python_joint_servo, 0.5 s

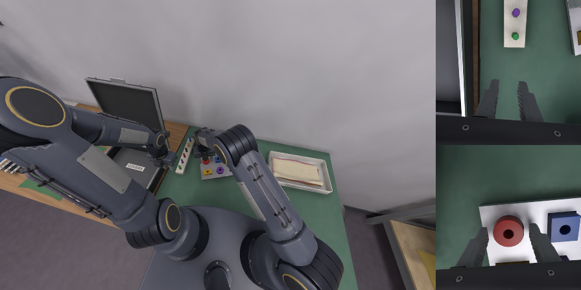R joints -52 81 -17 67 5 48 20, 436 188 836, 0 0 -100, 39 -92 0, 54. L joints 22 11 -1 131 -33 35 4, 299 325 947, 0 0 -100, -1 -100 0, 24. Torso joints 574. Base. Head 14 54. Camera 43 20 1577, 56 14 -81, 24 -97 0
right.servo_j([-0.911, 1.405, -0.302, 1.165, 0.081, 0.843, 0.356])
right.gripper.move(0.054)
left.servo_j([0.383, 0.194, -0.013, 2.283, -0.581, 0.610, 0.066])
left.gripper.move(0.024)
torso.move(0.574)
base.move(0.000, 0.000, 0.000)
head.move(0.243, 0.948)

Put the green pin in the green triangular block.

right.servo_j([-0.929, 1.321, -0.307, 1.205, 0.074, 0.889, 0.355])
left.servo_j([0.339, 0.208, -0.043, 2.288, -0.622, 0.589, 0.252])
head.move(0.244, 0.946)
